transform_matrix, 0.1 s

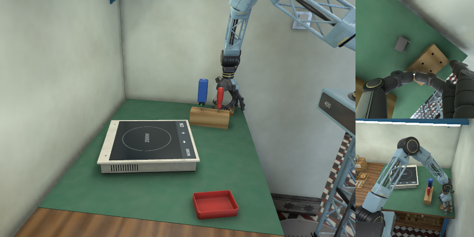R 429 -521 32, -5 -1 -100, -91 -42 5, 1, tips 0 -14 158, 30 94 176, 0 10 161, -30 94 176. Base. Camera 685 741 557, 0 -90 -43, -100 -2 4
matrix: 0.422 -0.905 -0.049 0.429 -0.907 -0.422 -0.010 -0.521 -0.012 0.049 -0.999 0.032; gripper: 0.001; thumb: 0.000 -0.014 0.158; index: 0.030 0.094 0.176; middle: 0.000 0.010 0.161; ring: -0.030 0.094 0.176
base: 0.000 0.000 0.000

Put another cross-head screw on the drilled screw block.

gripper: 0.003; thumb: 0.000 -0.015 0.158; index: 0.030 0.095 0.176; middle: 0.000 0.011 0.160
